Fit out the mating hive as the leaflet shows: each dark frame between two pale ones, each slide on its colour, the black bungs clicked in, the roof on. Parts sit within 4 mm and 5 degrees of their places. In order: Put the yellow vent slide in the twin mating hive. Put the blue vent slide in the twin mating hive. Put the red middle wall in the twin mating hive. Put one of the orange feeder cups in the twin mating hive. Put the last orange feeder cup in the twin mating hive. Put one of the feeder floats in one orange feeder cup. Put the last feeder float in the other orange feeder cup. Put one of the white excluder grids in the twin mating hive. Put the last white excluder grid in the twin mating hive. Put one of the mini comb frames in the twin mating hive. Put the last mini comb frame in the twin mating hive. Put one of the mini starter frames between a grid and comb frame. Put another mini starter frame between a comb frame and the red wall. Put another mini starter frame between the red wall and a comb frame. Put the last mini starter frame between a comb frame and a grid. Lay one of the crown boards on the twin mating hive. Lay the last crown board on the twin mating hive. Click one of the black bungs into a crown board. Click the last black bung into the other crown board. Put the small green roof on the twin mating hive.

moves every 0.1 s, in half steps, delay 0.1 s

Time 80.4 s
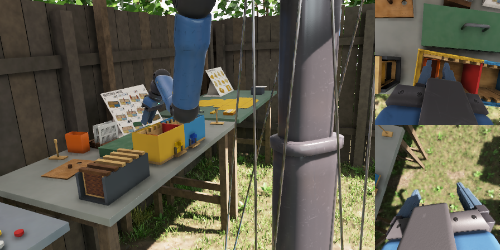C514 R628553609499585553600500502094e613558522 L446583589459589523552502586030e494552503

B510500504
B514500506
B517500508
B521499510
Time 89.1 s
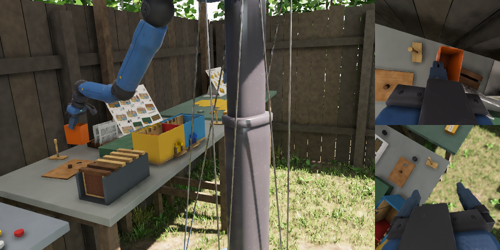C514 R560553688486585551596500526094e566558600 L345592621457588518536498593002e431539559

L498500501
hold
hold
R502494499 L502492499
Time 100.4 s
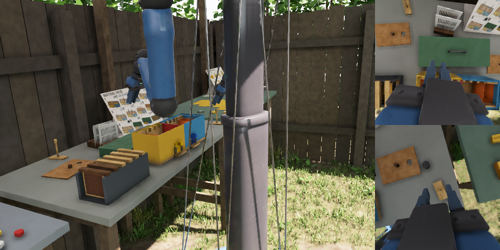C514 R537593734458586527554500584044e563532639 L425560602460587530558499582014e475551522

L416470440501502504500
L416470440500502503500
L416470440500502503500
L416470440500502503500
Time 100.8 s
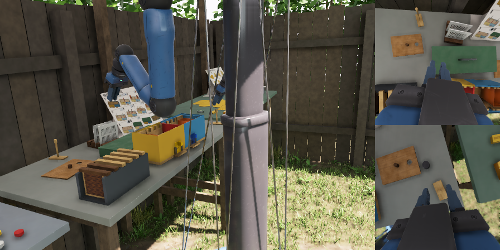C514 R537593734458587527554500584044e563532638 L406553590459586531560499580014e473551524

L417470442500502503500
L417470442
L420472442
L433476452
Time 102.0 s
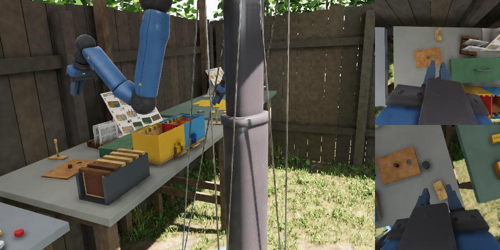C514 R537593734458587527554500584044e563532638 L376543569458585532561500579014e455548530

R502518499500498500500
R504536499500496500500
R504542499
R503540500
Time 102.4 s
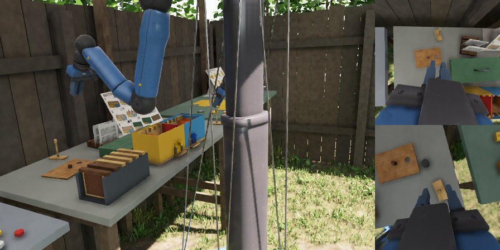C514 R538598734457587526552500585044e563531640 L376543569458585532561500579014e455548530

R502532499
R502520499
R499510498
R499502498
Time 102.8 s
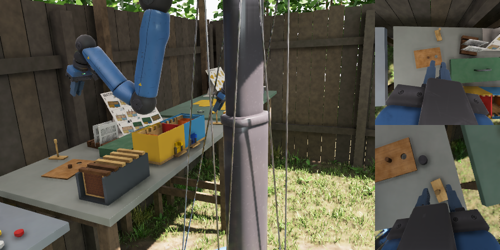C514 R538604733457587526552500585044e563529642 L376543569458585532561500579014e455548530

hold
R502500499500500500460
R502500499500500500460
R500500500500500500460
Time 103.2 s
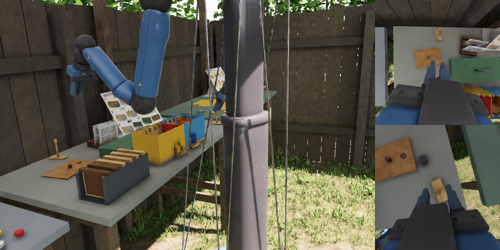C514 R538604733457587526552500585042e563529642 L376543569458585532561500579014e455548530

R500498500500500500465
R500498500
hold
hold
hold
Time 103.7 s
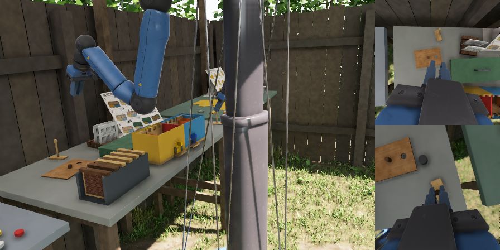C514 R538604733457587526552500585012e563529642 L376543569458585532561500579014e455548530

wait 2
R497480497
R491458492
R472446474
R455442457
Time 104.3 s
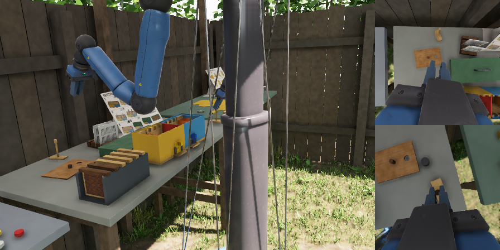C514 R536598732457587526552500585012e563531639 L376543569458585532561501579014e455548530

R453452453
R462466464500498500500
R479484481
R495496494
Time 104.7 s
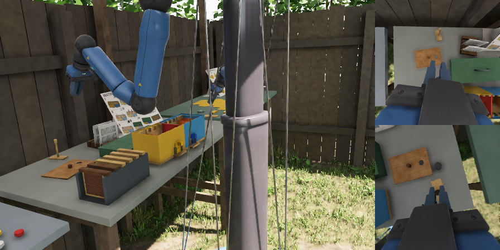C514 R527589724458587526552499585012e560538629 L376543569458585532561500579014e455548530

R500500500
hold
B500500499
B496505493
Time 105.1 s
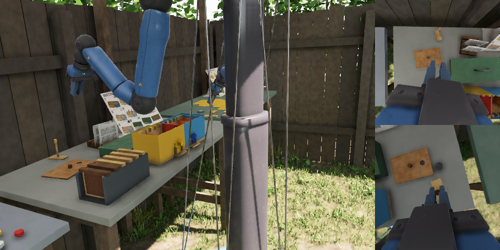C514 R527589724457587526552500586012e560538629 L376543570458585532561501579014e455548530

B490513482
R499496496501500502500 B483522470
R499492493 B478529460
B475534454
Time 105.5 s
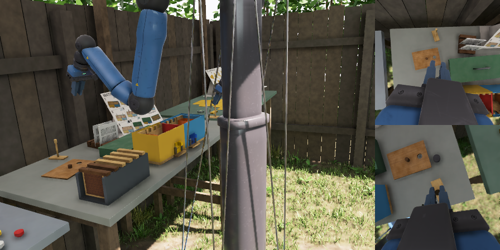C514 R537590716459586529557500582012e562538621 L376543573460585534566501575014e453548528

B474536452
B476534453
B479530458
B484523467
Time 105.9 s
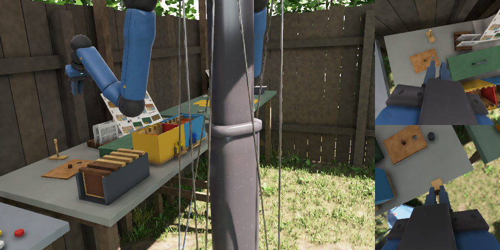C514 R556588694463586535569500573012e567538598 L376542575465585540576500565014e445548521

B489515479
hold
hold
hold
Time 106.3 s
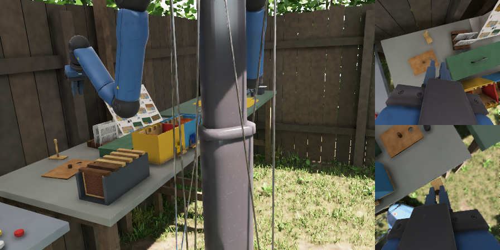C514 R561588686465586537572500569012e568538586 L375543577468585542579500561014e441548519

hold
hold
L498500494
hold
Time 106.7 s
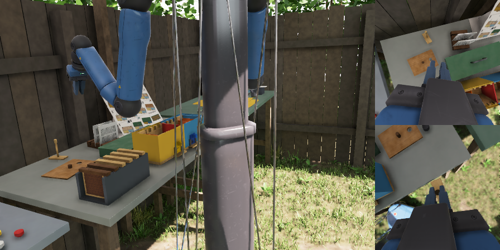C514 R562589688465586536572500569012e569538587 L376543578467585542579501561014e442548519

hold
hold
R501502502
R497498500
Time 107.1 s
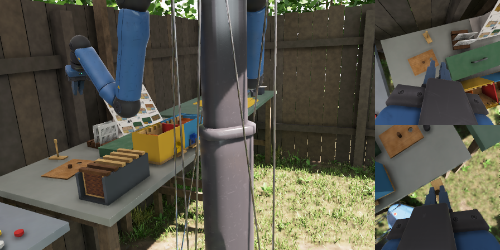C514 R562589687465586537572500569012e568538587 L376543577468585542579500561014e442548519

R477486488
R454472473
R435460463
R421454459500498500500
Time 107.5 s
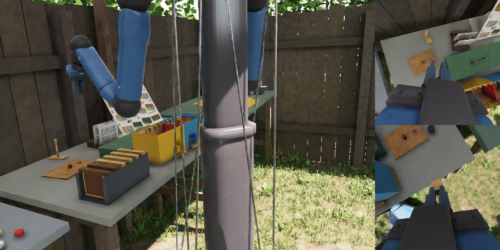C514 R555585684465586537572500569012e566540584 L376543578467585542579501561014e442548519

R418454459500496500500
R420456458498496501500
R420456458498496501500
R418456459
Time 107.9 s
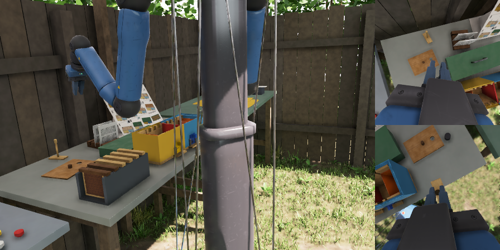C514 R537575675465586536571500570012e560544577 L376543578467585542579500561014e442548519

R417456458498496501500
R419456456
R419460456500496500500
R416464456500496500500
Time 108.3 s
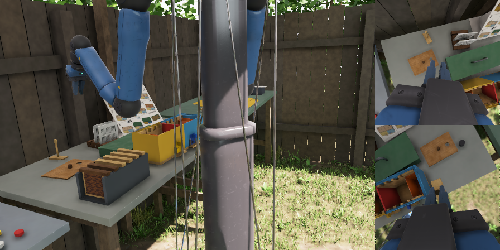C514 R519565666464587535570500572012e555545573 L376543578467585542579500561014e442548519

R413470456
R416480456498496501500
R427498463
R444516471
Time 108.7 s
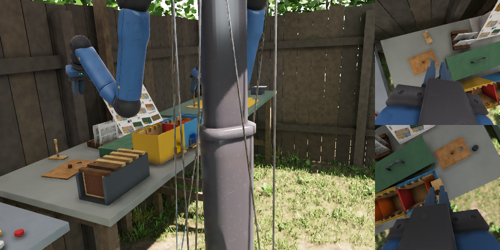C514 R500560656463587534568500574012e549545571 L376543578467585542579500561014e442548519

R466532482
R484536490
R495524497
hold
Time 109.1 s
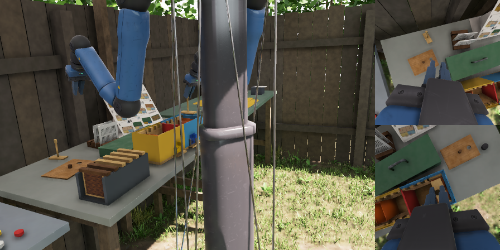C514 R493566653463587533568501574012e548546568 L376543578468585542579500561014e442548519

R500500500
hold
hold
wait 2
R500516500
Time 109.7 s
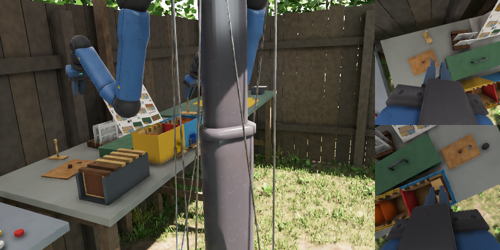C514 R493567653463587533567501574012e548546567 L376543578468585542579500561014e442548519

R500532503500502500500
R500536503
R498534501
R500530500
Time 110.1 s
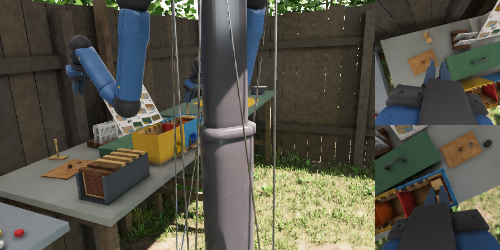C514 R493573653463587534568501573012e549547566 L376543578468585542579500561014e442548519

R502530499
R500544500
R500558500
R500566500
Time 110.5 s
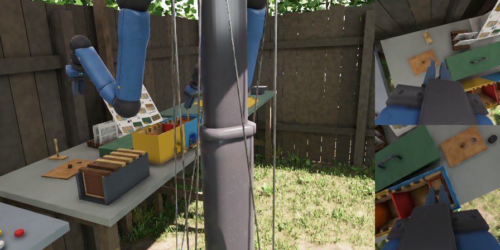C514 R493582653463587534568501573012e550547564 L376543577468585542579500561014e442548519

R502568499
R502558499
R500542500
R500528500
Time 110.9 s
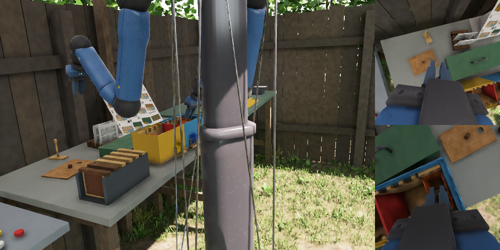C514 R493596654463587534568501573012e551548562 L376543578468585542579500561014e442548519

R500520500
R502510499
hold
hold
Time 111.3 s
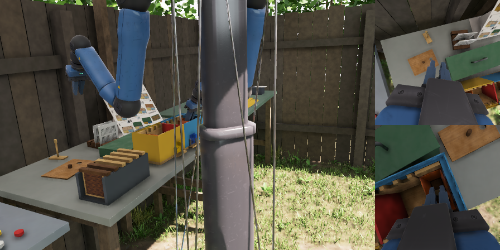C514 R493599654463587534568501573012e551548562 L376543577467585542579500561014e442548519

hold
R500502500500500500510
R500502500500500500507
hold
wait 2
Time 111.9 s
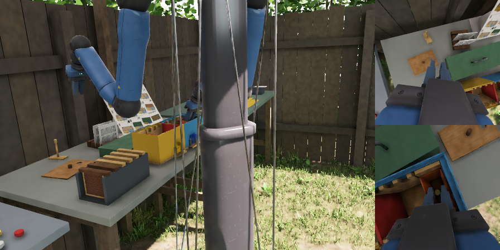C514 R493600653463587534568501573022e551548562 L376543577468585542579500561014e442548519

R500498500
hold
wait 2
R500480500 L478520514500500500530
R500460500 L455542527500498500500
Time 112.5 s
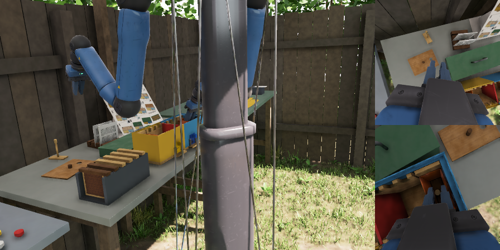C514 R493599653463587534568501573019e551548562 L376543577468585542579500561014e442548519

R500444500 L437556537500488500500
R506434500 L427564541499478498500
R531436500 L426568542499472498500
R558444498500502500500 L426566542500470500500
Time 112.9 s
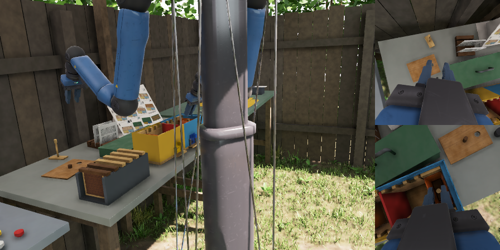C514 R494588653463587534568500573019e551548562 L364555585465586538574500567037e438547522

R578448497500510500500 L426566542500470500500
R590448498500520500500 L427566541500472500500
R595452498500528500500 L427568541500472500500
R597454497500532500500 L427570541500472500500
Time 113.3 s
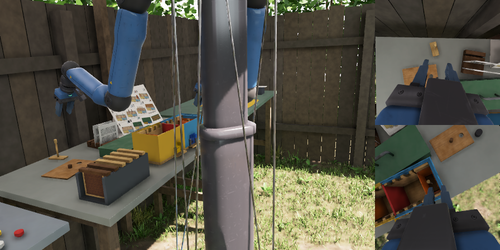C514 R509576653466586537574500568019e555549559 L347570595459586529558500582044e431543529

R597454497502532499500 L430574541500478500500
R598456498503534500500 L436574539500484500500
R598458498501536502500 L451564529
R600458497500536500500 L470548517
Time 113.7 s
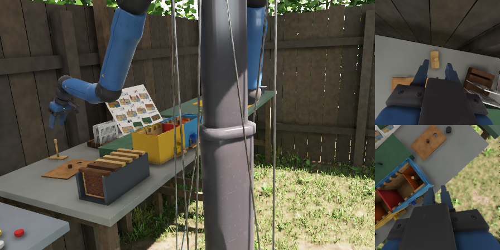C514 R531565652475586545588500548019e558550554 L332586604455587521543500590044e420535540

R602456497502536499500 L488526508
R602456497502534499500 L497506503
R601458496503534500500
R601458496503532500500
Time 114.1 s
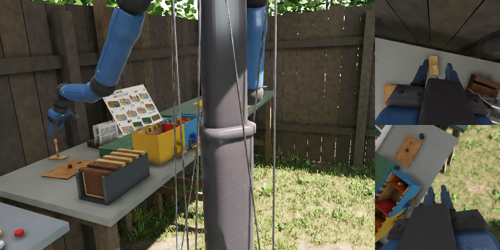C514 R552556650487585551597500524019e561550554 L328593606455587521542500591044e416531543

R600458497500528500500
R595458498499520498500
R577466498500510497500
R556476498502504499500
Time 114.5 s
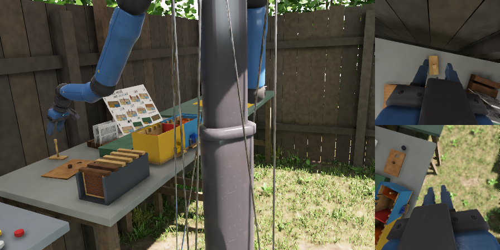C514 R574547649497585553600501504019e564549559 L328593606455586521542500591044e416531543

R530488498500502500500
hold
hold
hold
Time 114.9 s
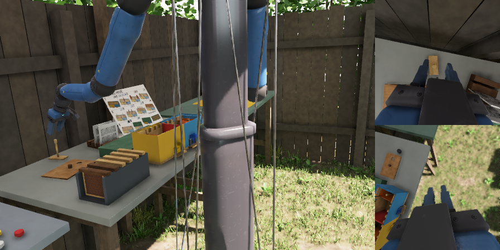C514 R581543649499585553600500502019e566548561 L329593606455586521542500591044e416531543

R500500500
hold
hold
hold
hold
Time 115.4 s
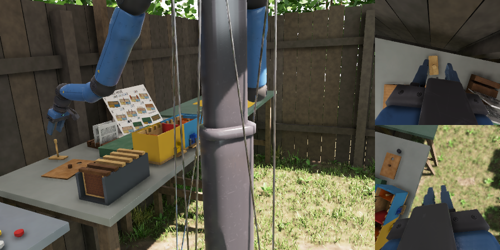C514 R581543649499585553600500502019e566548561 L328593606455586521542500591044e416531543

hold
hold
L500518494
L501536492
L501542492
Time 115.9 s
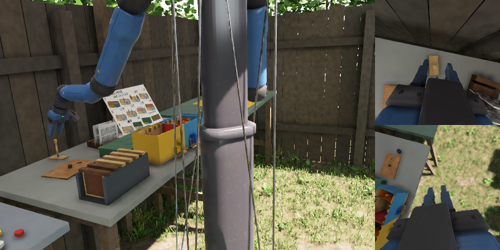C514 R581543649499585553600500502019e566548561 L328596606455587521542500591044e416531543

L499538496
L502530499
L502520499
L500510500
